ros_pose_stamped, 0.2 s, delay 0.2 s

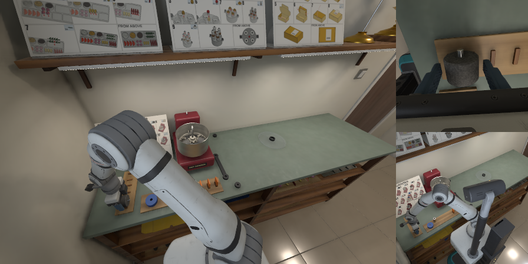R 404 400 47, 0 -1 -100, 100 -6 0, 69. Base. Camera 6 127 731, 75 -21 -63, -27 -96 0
pose: {position: {x: 0.4039, y: 0.4004, z: 0.0466}, orientation: {x: 0.727, y: 0.686, z: -0.002, w: 0.003}}
gripper: {position: 0.0692}
base: {forward: 0.0000, left: 0.0000, turn_left: 0.000}

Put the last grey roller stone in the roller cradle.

pose: {position: {x: 0.4040, y: 0.4005, z: 0.0423}, orientation: {x: 0.727, y: 0.686, z: -0.001, w: 0.003}}
base: {forward: 0.0001, left: 0.0000, turn_left: 0.000}
